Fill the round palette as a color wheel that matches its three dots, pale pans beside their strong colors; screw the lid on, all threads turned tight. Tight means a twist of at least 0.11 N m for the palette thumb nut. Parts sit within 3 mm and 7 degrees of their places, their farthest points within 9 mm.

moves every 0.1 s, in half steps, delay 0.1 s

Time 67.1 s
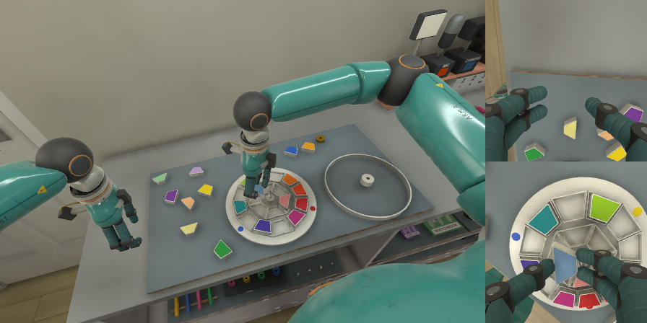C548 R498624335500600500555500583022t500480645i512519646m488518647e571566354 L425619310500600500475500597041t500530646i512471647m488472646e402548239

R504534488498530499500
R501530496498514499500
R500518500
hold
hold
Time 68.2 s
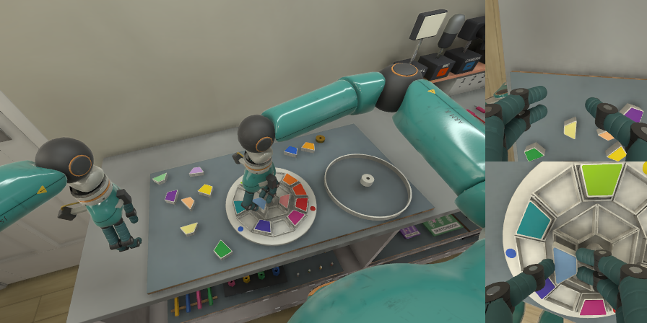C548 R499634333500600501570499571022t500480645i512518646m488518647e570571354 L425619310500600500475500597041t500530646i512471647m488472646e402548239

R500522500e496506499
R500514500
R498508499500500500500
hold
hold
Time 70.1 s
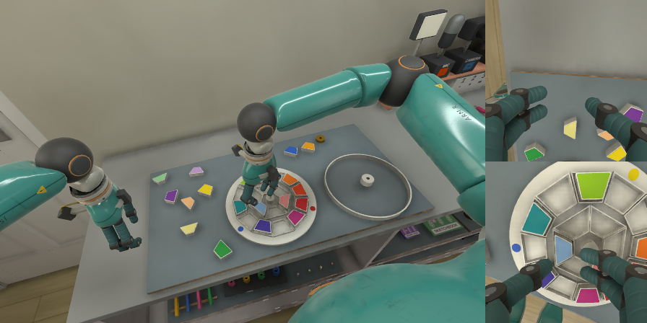C548 R501625335500600501569499572036t500473645i512526646m488527647e574566355 L425619309500600500475500597041t500530646i512471647m488472646e402548239

R567498592500484500500e580496506
R576502604500480500500
R579504606501480498500
R579510609501480498500
R579518609501480498500
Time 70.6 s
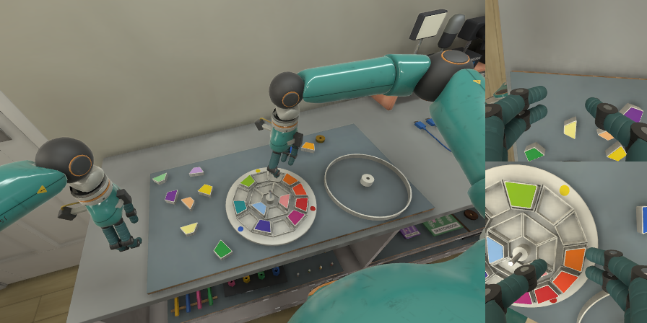C548 R520625361500600501557499582042t500470645i512529646m488529647e596567355 L425619310500600500475500597041t500530646i512471647m488472646e402548239

R578532608500480500500
R576540604500480500500
R567540592501482498500e528514495
R555534574503484500500
R532522545
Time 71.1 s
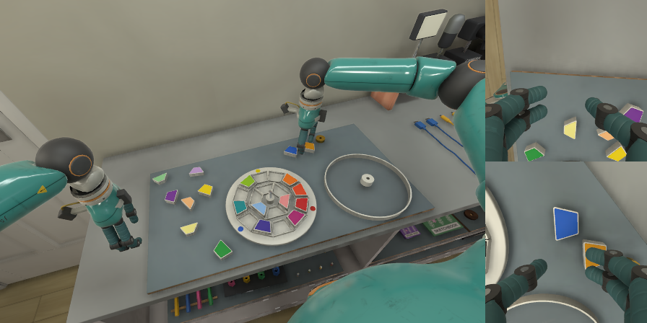C548 R542635389501600501540499592042t500470645i512529646m488529647e607572353 L425620310500600500475500597041t500530646i512471647m488472646e402548239

R515510521
R504504505501498498500
R502502501
hold
hold
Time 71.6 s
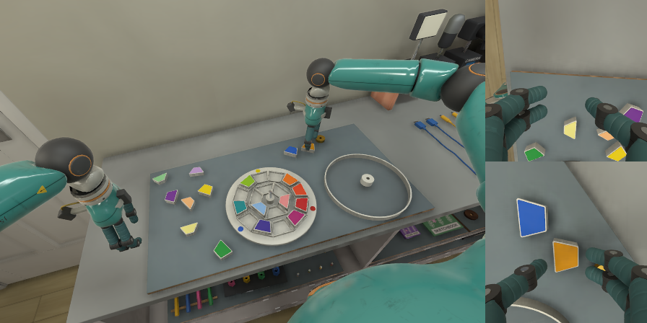C548 R544636392501600501538498592042t500470645i512529646m488529647e607573353 L425619310500600500475500597041t500530646i512471647m488472646e402548239

R500508500
R499516502
R499522502
R500522500t500503500i500497500m500497500
R498516499i500498500
R498510499i500497500m500497500
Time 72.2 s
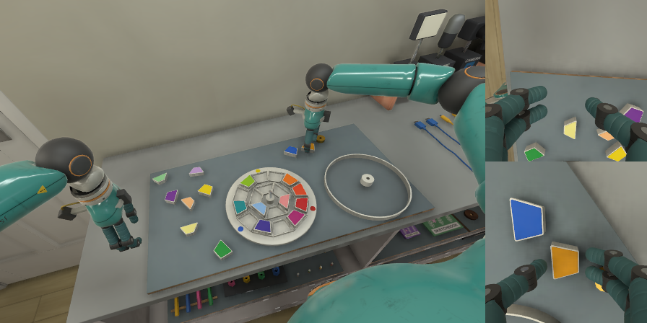C548 R544640392501600501538498592040t500471645i512528646m488528647e607575353 L425619310500600500475500597041t500530646i512471647m488472646e402548239

Rt500505500i500496500m500495500
Ri500496500m500495500
R500500500t500504500i500496500m500495500
Rt500505500i500496500m500495500
Rt500499500i500496500m500499500
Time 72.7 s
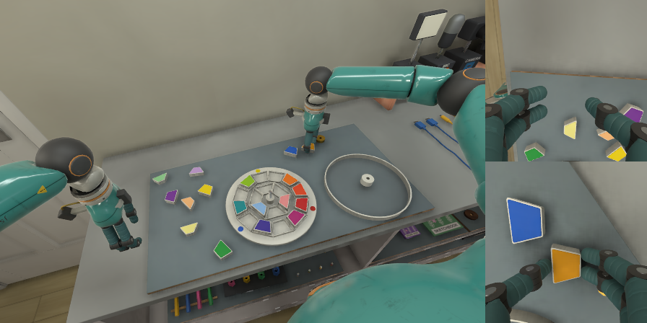C548 R543641392501600501538498592030t500476645i512524646m488523647e607575353 L425619310500600500475500597041t500530646i512471647m488472646e402548239

Rt500502499i500499500m500498499
Rt500505498i500497499m500495498
Rt500509497i500496498m500493498
Rt500510497i500495498
hold
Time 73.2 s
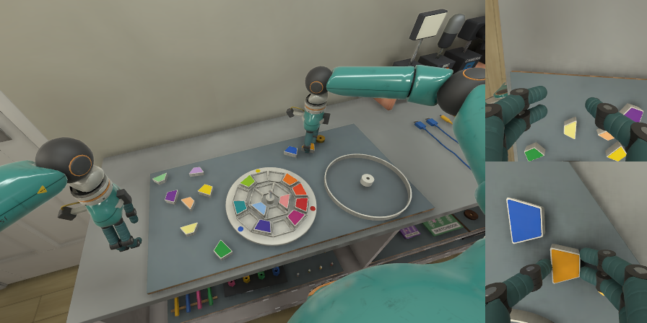C548 R543641392501600501538498592028t500477645i512523646m488522647e607575353 L425619310500600500475500597041t500530646i512471647m488472646e402548239

R500494500499498502500t500508498i500495499m500493498
R497486498499492502500
R491468491500474500500
R484456484501452498500
R476458475500430500500e493480500
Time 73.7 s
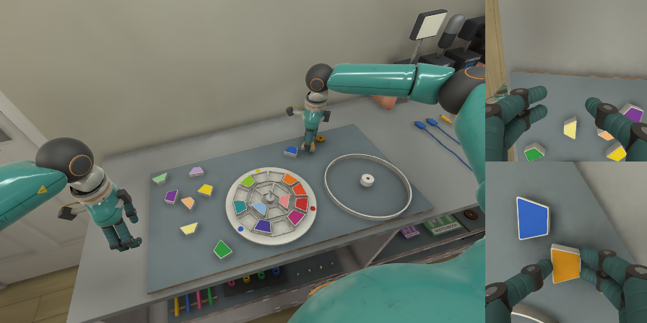C548 R542635390501600501520499598028t500477645i512523646m488522647e606573353 L425619310500600500475500597041t500530646i512471647m488472646e402548239

R471470469500414500500e486484502
R469486468498406499500e486494502
R469496468498404499500e482502504
R469500468500402500500e485504504
R469500468500402500500e482506504
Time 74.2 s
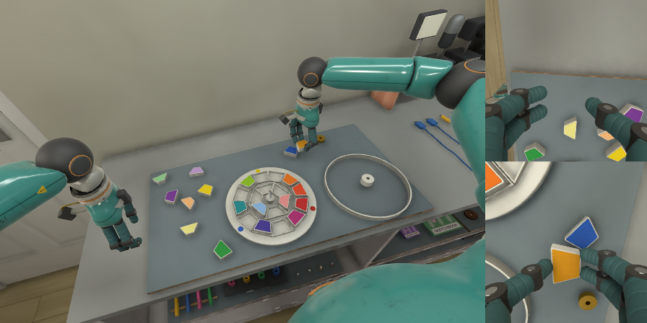C548 R534631382501600501447500585028t500477645i512523646m488522647e603571354 L425620310500600500475500597041t500530646i512471647m488472646e402548240

R467500467500404500500e479506505
R469500468500404500500e480500503
R469500468500404500500
R469500468500404500500
R469502468498402499500
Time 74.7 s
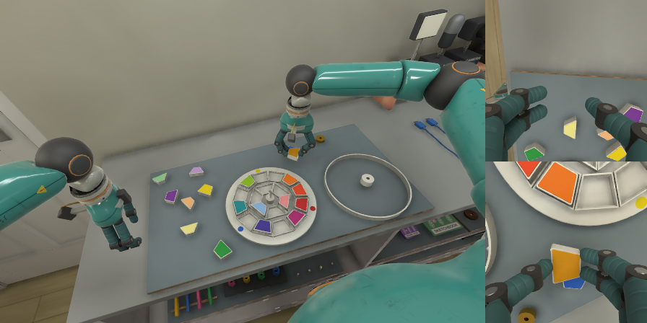C548 R526631374500600501401500511028t500477645i512523646m488522647e597573355 L425619310500600500475500597041t500530646i512471647m488472646e402548240

R469500468500402500500
R469500468499404502500e476500502
R469500468500404500500e472496502
R469500468500404500500
R469500471500410500500
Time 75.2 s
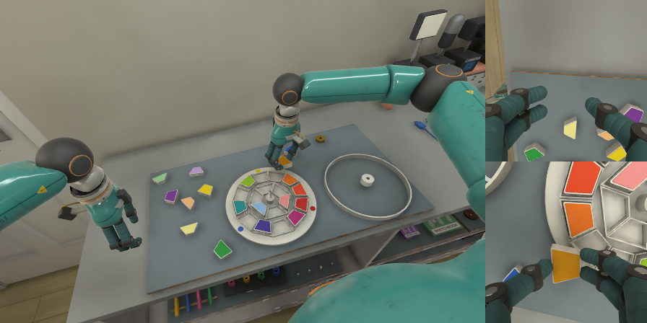C548 R517631365500600500429500429028t500477645i512523646m488522647e590573356 L425619310500600500475500597041t500530646i512471647m488472646e402547240

R476504475500426500500
R483506483500446500500
R491508491500470500500
R497508498
R498504499500498500500
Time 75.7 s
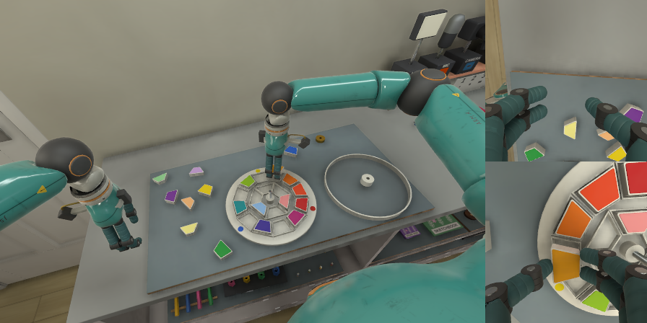C548 R512633360501600500473500404028t500477645i512523646m488522647e586575356 L425619310500600500475500597041t500530646i512471647m488472646e402547240

hold
hold
hold
R503508500500498500500
R503516500500496500500
R501520498
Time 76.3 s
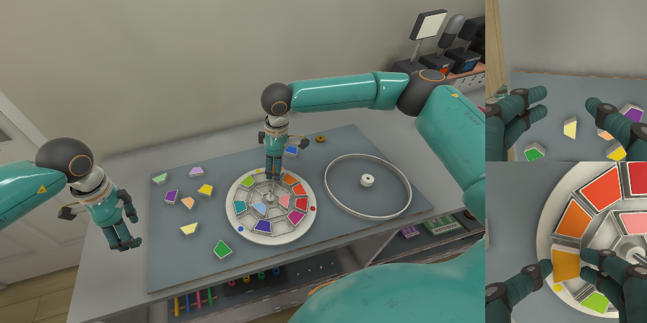C548 R512634360501600500475500403028t500477645i512523646m488522647e586576356 L425619310500600500475500597041t500530646i512471647m488472646e402547240

R498520499
R500516500
hold
R502502501
R500502500
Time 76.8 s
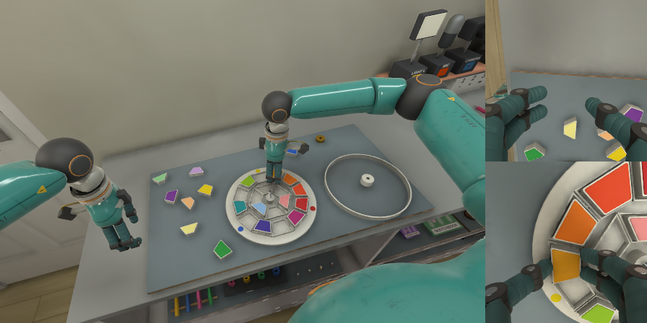C548 R512638360501600500475500403028t500477645i512523646m488522647e586578356 L425619310500600500475500597041t500530646i512471647m488472646e402547240

hold
hold
Rt500506499i500495499m500495499
Rt500502500i500498500m500498500
Rt500499500i500501500m500501500
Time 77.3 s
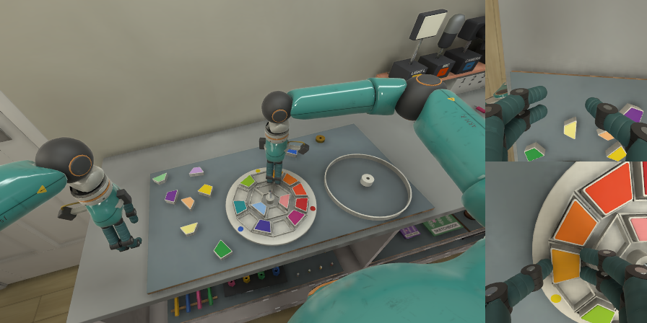C548 R512638360501600500475500403029t500477646i512523646m488522647e586578356 L425619310500600500475500597041t500530646i512471647m488472646e402547240

Rt500498500i500503500m500502500
Rm500502500
Rm500502500
R500498500i500499500
R500490500i500499500m500502500e497488500
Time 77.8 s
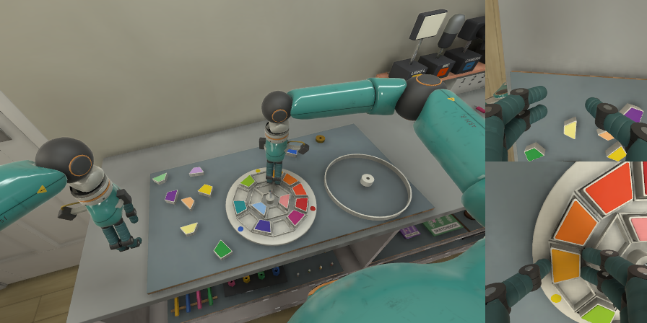C548 R512638360501600500475500403033t500475646i512525646m488523646e586578356 L425619310500600500475500597041t500530646i512471647m488472646e402547240

R502480501m500502500
R504474508t500499500
R510476520500504500500t500496500i500504500m500504500
R526486546500510500500t500495500m500504500
R541496574500516500500i500504500
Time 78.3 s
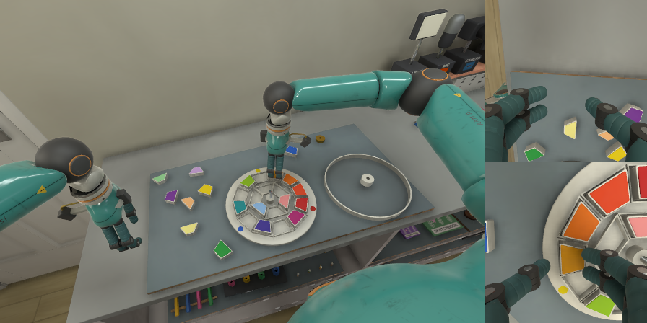C548 R515633365501600500472500404038t500472646i512527646m488527647e589575356 L425619309500600500475500597041t500530646i512471647m488472646e402548239

R554504593500520500500
R556508600500520500500
R546512583500516500500
R532514558500512500500e511500498
R516512529
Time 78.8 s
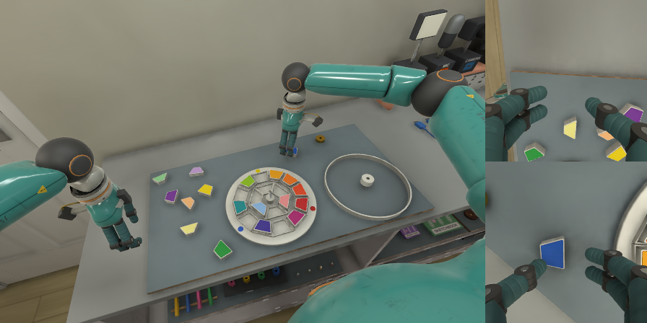C548 R528635388500600499457499410042t500470646i512529646m488529647e595576356 L425619310500600500475500597041t500530646i512471647m488472646e402548239

R505506511503502500500
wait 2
R500500500
hold
R500502500
R501508498
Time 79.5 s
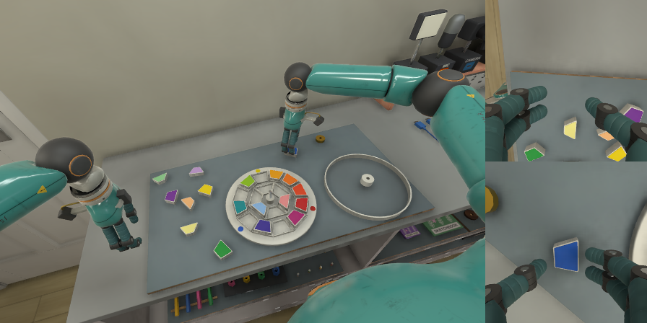C548 R529636388501600500456500410042t500470646i512529646m488529647e595576356 L425619310500600500475500597041t500530646i512471647m488472646e402548240

R503516500500502500500
R502520501
R500522500t500503500i500497500m500497500
R498518499t500504499i500498500
R500510500t500504500i500497500m500497500
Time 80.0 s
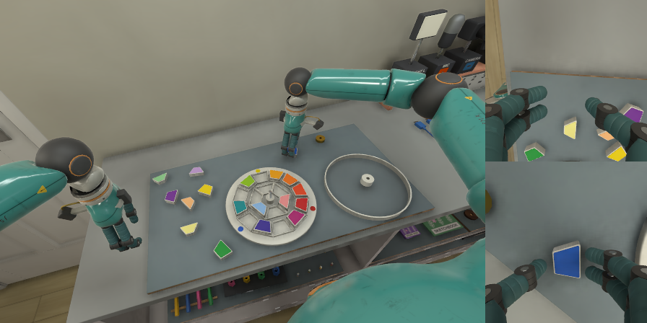C548 R529641388501600500456500410040t500471646i512528646m488528647e595578356 L425619310500600500475500597041t500530646i512471647m488472646e402548240

Rt500505500i500496500m500495500
Rt500505500i500496500m500495500
R500500500t500505500i500496500m500495500
Rt500505500i500496500m500495500
Rt500501500i500499500m500499500
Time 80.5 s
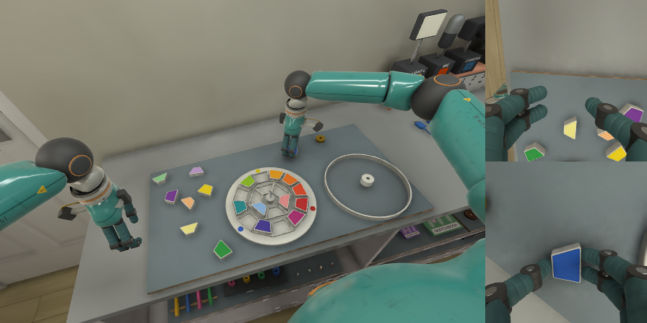C548 R529641388501600500456500410030t500476646i512523647m488523647e596579356 L425619310500600500475500597041t500530646i512471647m488472646e402548240

Rt500504499i500498500m500497499
Rt500507497i500495498m500494498
Rt500510497i500494498m500493498
R498498499t500509497
R496494495t500509497i500493498m500492498
R486482478499502502500
R476470455499506502500
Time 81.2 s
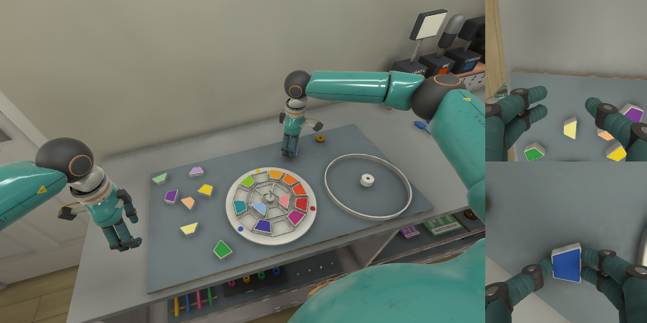C548 R528640387501600500456500410028t500478645i512523646m488522647e595578356 L425619310500600500475500597041t500530646i512471647m488472646e402548240

R459458426500512500500
R444450403500516500500
R435446389498516499500e457468501
R434450386498516499500
R433460385498518499500
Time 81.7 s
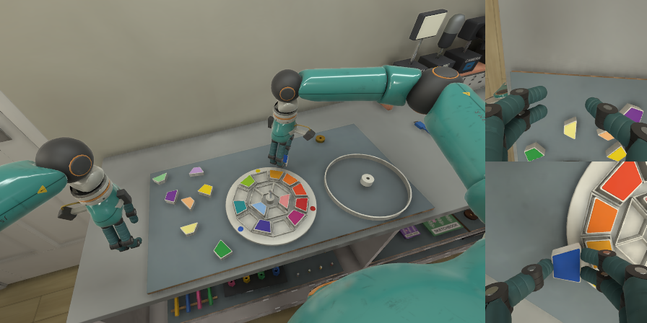C548 R514628364500600500445500416028t500478645i512523646m488522647e587571356 L425620310500600500475500597041t500530646i512471647m488472646e402548239

R434472383500518500500
R434488383500518500500
R436500387497516500500e421494487
R444524400497514500500e425504485
R454546420499512502500e435518485
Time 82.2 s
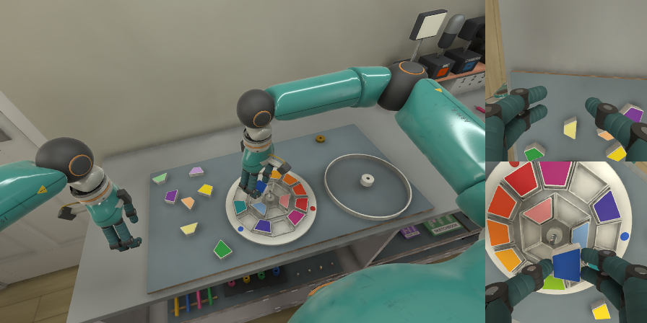C548 R496624334500600500433500426028t500478645i512523646m488522647e566569353 L425619310500600500475500597041t500530646i512471647m488472646e402548240

R470550449500508500500
R485536477499504502500
R496518492
hold
R500500500
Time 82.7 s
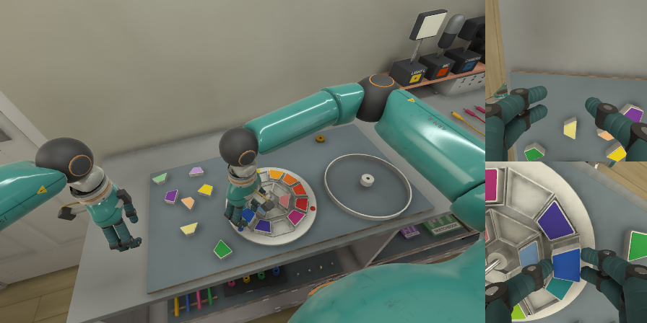C548 R491633324500600500429500430028t500478645i512523646m488522647e560574352 L425619310500600500475500597041t500530646i512471647m488472646e402548240

hold
R502502501
R500508503
R500514503500500497500
R500518500
R500518500
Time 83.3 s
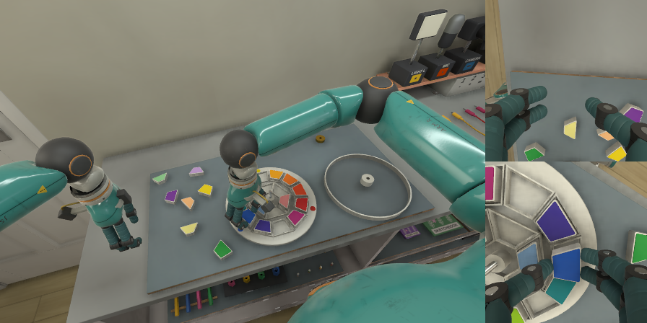C548 R491636325501600499429500429028t500478645i512523646m488522647e560575352 L425619310500600500475500597041t500530646i512471647m488472646e402548239

R500514500
R500508500
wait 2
R500500500
hold
Rt500507498i500495499m500494498
Rt500502500i500498500m500498500
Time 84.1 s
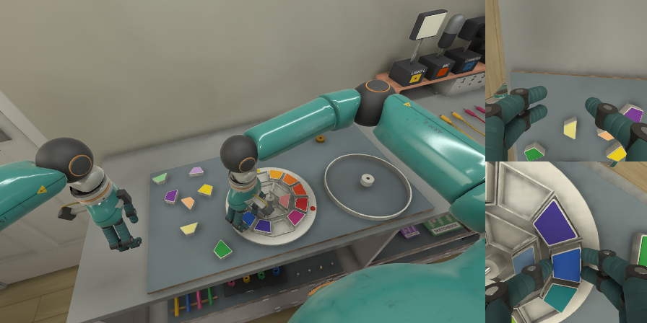C548 R491638325501600500429500429028t500478645i512523646m488522647e560576352 L425619310500600500475500597041t500530646i512471647m488472646e402548239

Rt500499500i500501500m500501500
Rt500498500i500502500m500502500
Rt500498500i500503500m500503500
hold
Ri500501500
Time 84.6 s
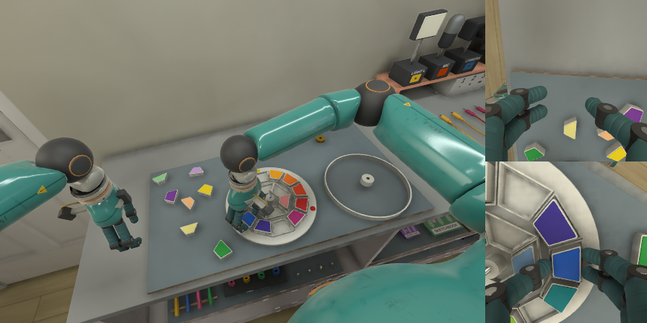C548 R491638325501600500429500429033t500475646i512526647m488526647e560576352 L425619310500600500475500597041t500530646i512471647m488472646e402548239

Ri500499500
Lt500497500i500503500m500502500
R500496500 L502504501t500496499
R500486500 L509508504t500497500m500502500
R503466502502498501500t500499500 L531520512t500497500i500502500m500502500
R512448504502496501500t500496500i500503500m500503500 L554534521t500500501i500501500m500501500
R536436511500492500500t500495500i500504500 L579548535t500501500
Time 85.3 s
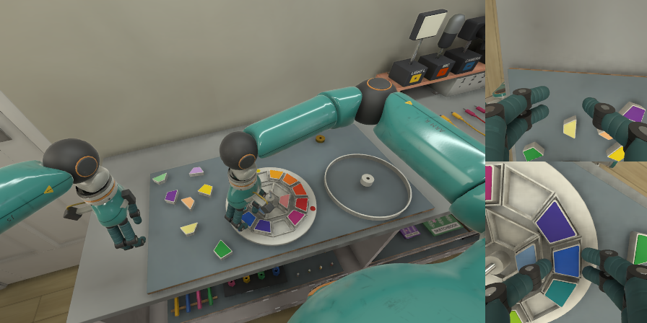C548 R491633325500600500430500429034t500475646i512525647m488526647e561573352 L429623311500600500475500597035t500526645i512474647m488474646e403547245

R564434521500486500500 L592554539t500501500e528488592
R593450532500480500500e599466517 L586550535
R615468539500474500500 L567538526
R624484540498472499500 L540524516
R626496541498472499500 L517512507
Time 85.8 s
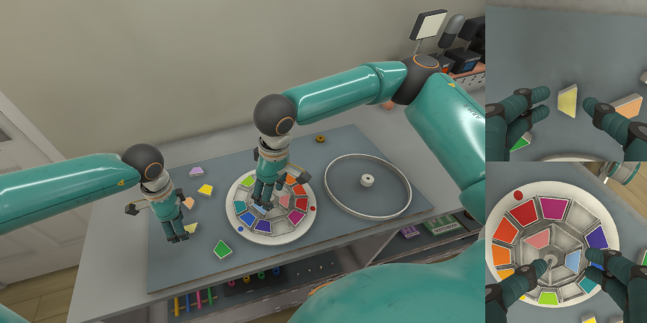C548 R514620332499600500443500418042t500470646i512529647m488528647e588567355 L450635319500600500475500597036t500527646i512474647m488474646e410546265

R624500543500472500500 L503506502
R624500543500470500500e639494465
R626500541500470497500e637486451
R626500541501472498500
R626502541501472498500
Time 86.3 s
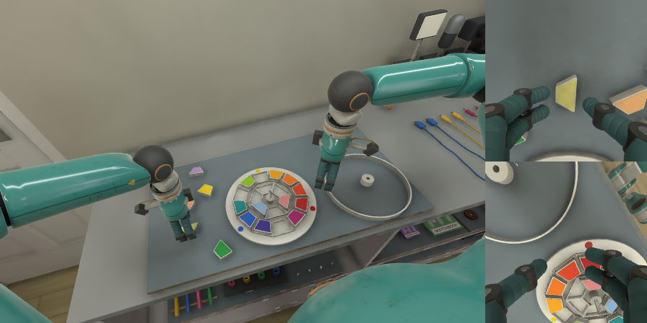C548 R548620343500600499467499406042t500470646i512529647m488529647e626565344 L451636320500600500475500597036t500527646i512474647m488474646e410546266

R627500542501470498500
R624500543500470497500
R623500542500470497500
R609500537500474500500
R591500531500478500500
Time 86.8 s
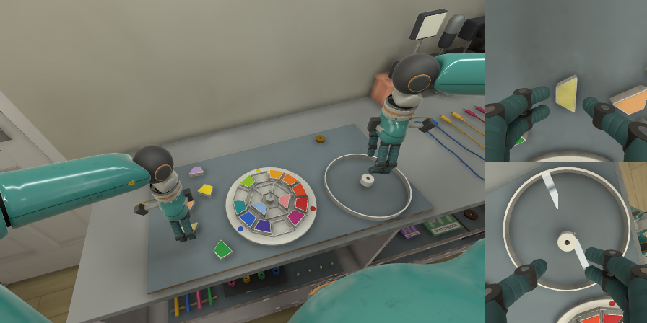C548 R581620353500600499493499400042t500470646i512529647m488529647e650558320 L451636320501600500475500597036t500527646i512474647m488474646e410546265

R559500521501484498500
R529500511501492498500 L500500500
R509500504
hold
hold
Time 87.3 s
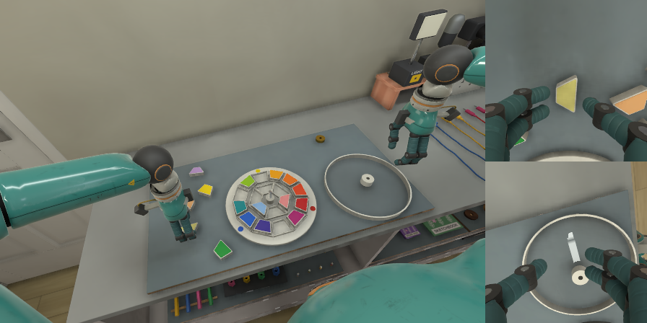C548 R593620357501600499502499400042t500470646i512529647m488529647e653556314 L451636320500600500475500597036t500527646i512474647m488474646e410546265

hold
L498508499
L498516499
L498520499
L498520499t500497500i500503500m500503500
L500516500t500497499i500502500m500502500
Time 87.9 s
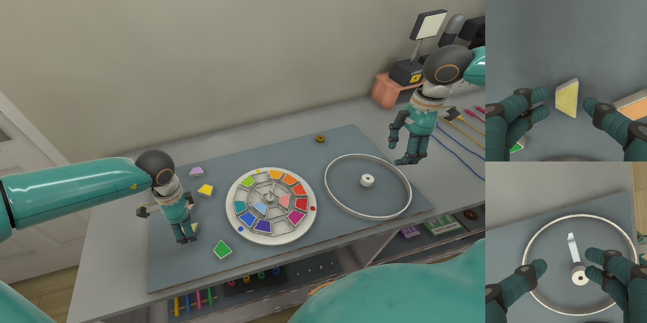C548 R592620357501600499502499400042t500470646i512529647m488529647e653556314 L451640320500600500475500597035t500527646i512475647m488474646e410548267

L500510500t500497500i500503500m500502500
Lt500495500i500505500m500504500
hold
Lt500495500i500505500m500504500
Lt500495500i500505500m500504500
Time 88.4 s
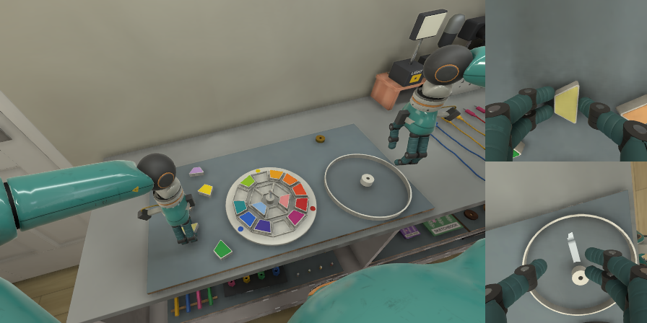C548 R592620357501600499502499400042t500470646i512529647m488529647e653556314 L451641320500600500475500597024t500521646i512480647m488479646e410549267

Lt500500499i500500499m500504500
Lt500498499i500502499m500501500
Lt500495498i500504498m500502499
Lt500491497i500507498m500504498
Lt500490497m500506498
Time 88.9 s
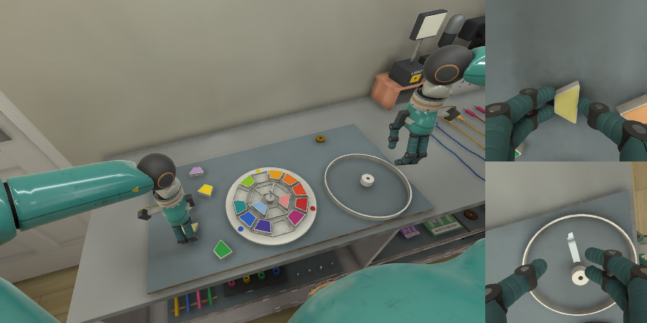C548 R592620357501600499502499400042t500470646i512529647m488529647e653556314 L451641320500600500475500597022t500520645i512481646m488480646e410548267

Li500507498
L500498500
L503494502
L514482508
L530470517
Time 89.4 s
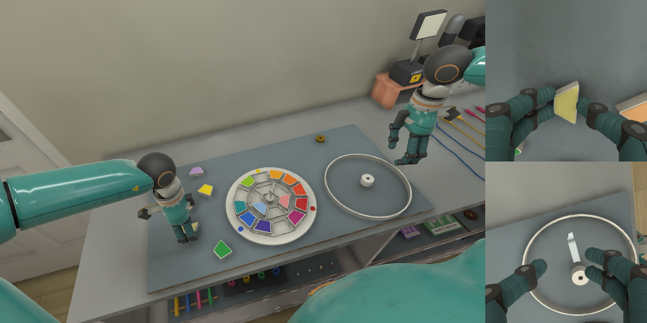C548 R592620357501600499502499400042t500470646i512529647m488529647e653556314 L452639320500600500475500597021t500519645i512481646m488480646e410548267

L558458532
L585450549e554468561
L606450559
L612454564500502500500
L616466564
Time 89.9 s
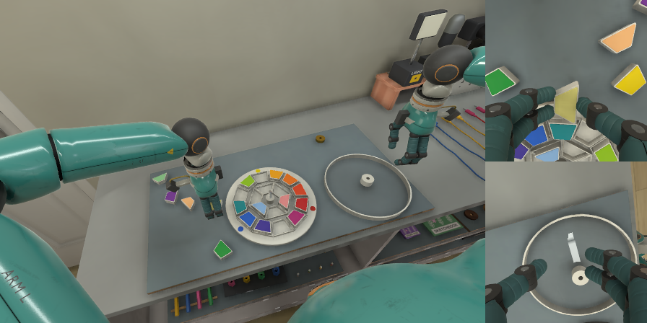C548 R593620357501600499502499400042t500470646i512529647m488529647e653556314 L475627333500600500475500597021t500519645i512481646m488480646e425541283

L614480565
L609492561e594504568
L596498555e588508556
L570510540e564516541
L541522522501502498500e537518527
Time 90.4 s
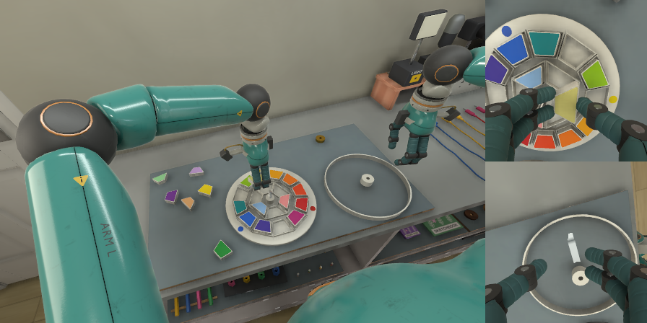C548 R593620357501600500502499400042t500470646i512529647m488529647e653556314 L502626348500600499476501597021t500519645i512481646m488480646e448543300

L517526510
L505524504
L500516500
L498506499
hold
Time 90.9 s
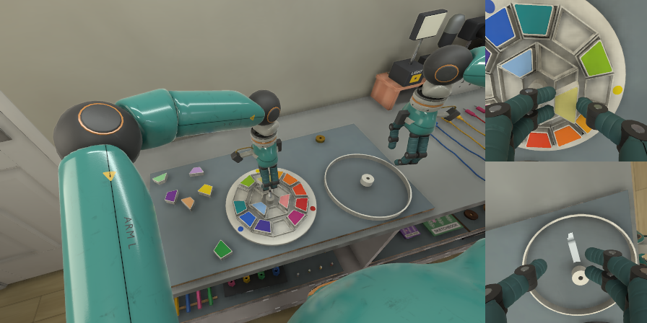C548 R592620357501600499502499400042t500470646i512529647m488529647e653556314 L504630349501600500476500597021t500519645i512481646m488480646e450546302

hold
L498506499500498500500
L498514499
L498524499
L500528500
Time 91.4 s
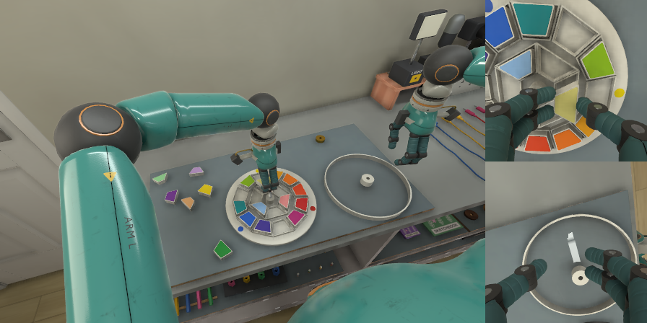C548 R592620357501600499502499400042t500470646i512529647m488529647e653556314 L503633348501600500475500597021t500519645i512481646m488480646e450547303

L500526500
L499522502
L497516500
L497508500
L499504502
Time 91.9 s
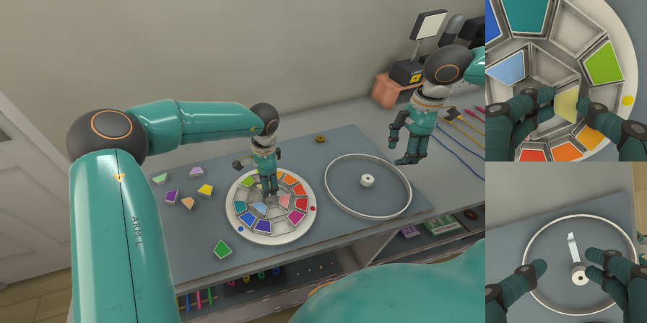C548 R593620357501600499502499400042t500470646i512529647m488529647e653556314 L504637349501600499475501597021t500519645i512481646m488480646e451550304

hold
hold
Lt500494499i500506499m500505499
Lt500498500i500502500m500502500
Lt500501500i500499500m500499500
Lt500502500i500498500m500498500
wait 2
L498500499
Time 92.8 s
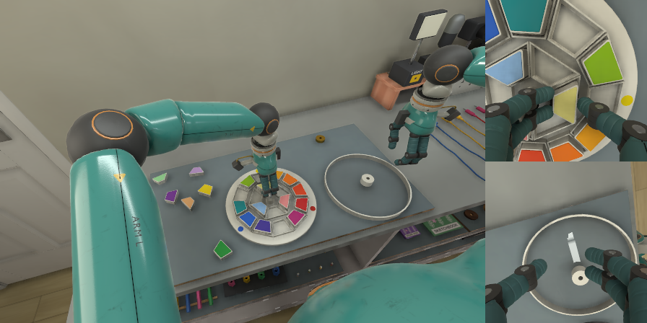C548 R593620357501600499502499400042t500470646i512529647m488529647e653556314 L503637349501600499475501597025t500521646i512479646m488479646e451550304

L498490499
L498474499
L498446499m500499500
L496430495500502500500t500503500i500496500m500495500
L486446478500514500500t500508500i500492500m500491500
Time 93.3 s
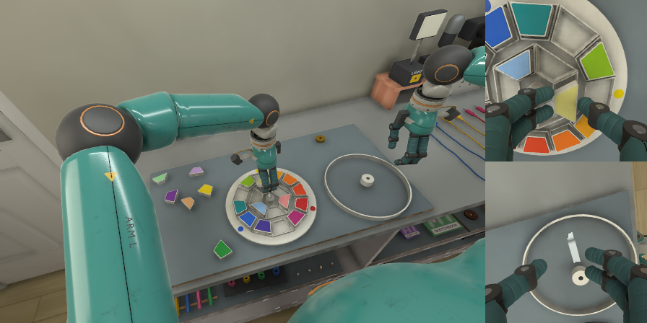C548 R592620357501600499502499400042t500470646i512529647m488529647e653556314 L503628348500600500476500597027t500522646i512478646m488478646e450545301

L472474457500528500500t500508500i500493500m500493500
L451492430500548500500m500496500
L436500407500564500500e419486441
L430510392500574500500t500501500e412492431
L428520389497576500500e412502427
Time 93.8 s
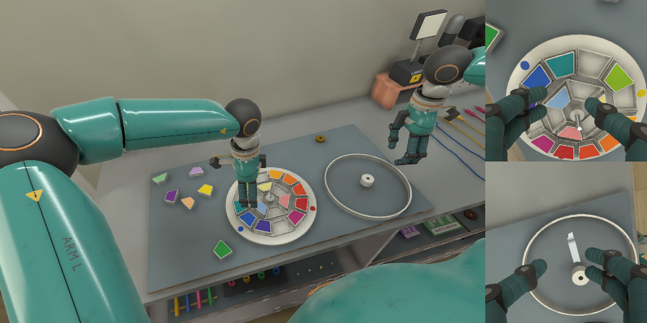C548 R592620357501600500502500400042t500470646i512529647m488529647e653556314 L487625326500600501530499595041t500530646i512471647m488471646e431541288

L430532392497574500500
L435542399497568500500
L450540422500552500500
L466534448500536500500
L484522474499518502500
